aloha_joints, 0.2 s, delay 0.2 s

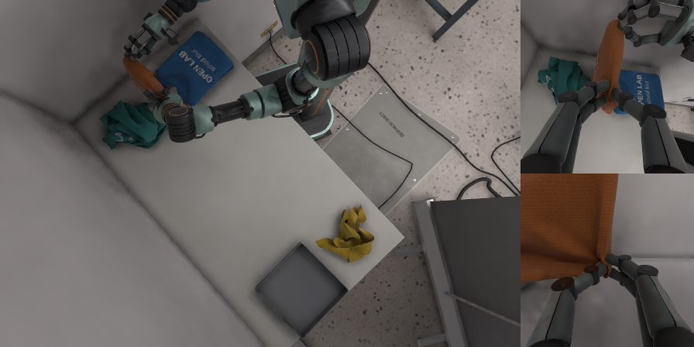R joints -18 -7 101 80 -29 -91, 521 -92 252, 88 46 -14, 13 7 99, 0, tips 0 -8 144, 12 6 147, -12 7 146. L joints 3 -6 108 34 -93 36, 481 60 260, 23 -65 -72, -88 -45 12, 0, tips 0 12 145, 12 -4 147, -12 -5 147. Torso joints 918. Base. Camera 314 480 1322, -4 -10 -99, -94 33 0
[0.045, -0.112, 1.882, 0.599, -1.622, 0.637, 0.00, 0.000, 0.012, 0.145, 0.012, -0.004, 0.147, -0.012, -0.005, 0.147, -0.308, -0.121, 1.756, 1.397, -0.503, -1.580, 0.00, 0.000, -0.008, 0.144, 0.012, 0.006, 0.147, -0.012, 0.007, 0.146, 0.918, 0.000, 0.000, 0.000]

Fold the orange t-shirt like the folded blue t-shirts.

[-0.071, -0.120, 1.969, 0.607, -1.432, 0.465, 0.00, 0.000, -0.017, 0.129, 0.012, 0.019, 0.134, -0.012, 0.019, 0.134, -0.309, -0.121, 1.767, 1.380, -0.504, -1.560, 0.00, 0.000, 0.019, 0.128, 0.012, -0.019, 0.133, -0.012, -0.015, 0.134, 0.918, 0.000, 0.000, 0.000]
